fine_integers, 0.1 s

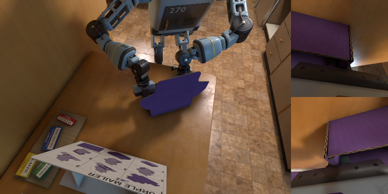R 549 -312 782, 46 7 -88, -14 99 0, 9. L 515 -89 782, 46 6 -89, -13 99 0, 9. Base. Camera 1019 -410 1544, -56 11 -82, 18 98 1
54872,-31190,78196,-1881,26481,486,935,51470,-8908,78159,-1720,26564,422,932,0,0,0

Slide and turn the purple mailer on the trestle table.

54985,-31471,78003,-1896,26453,497,766,51583,-8660,78025,-1633,26509,409,714,-117,-3332,967
